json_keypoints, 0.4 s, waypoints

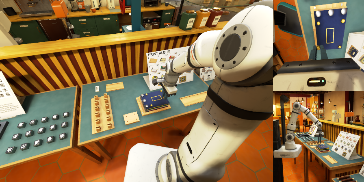R 441 49 132, 0 0 -100, 91 42 0, 12. Base. Head 9 49. Camera 0 162 667, 65 10 -75, 16 -99 0
{"arm": {"points": [440.5, 48.8, 251.8, 425.9, 42.4, 131.8, 455.2, 56.1, 131.8]}, "base": [0.0, 0.0, 0.000], "head": [0.156, 0.855]}

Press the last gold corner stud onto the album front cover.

{"arm": {"points": [462.6, 17.3, 207.1, 453.6, 12.5, 87.1, 472.1, 21.0, 87.1]}, "head": [0.155, 0.855]}
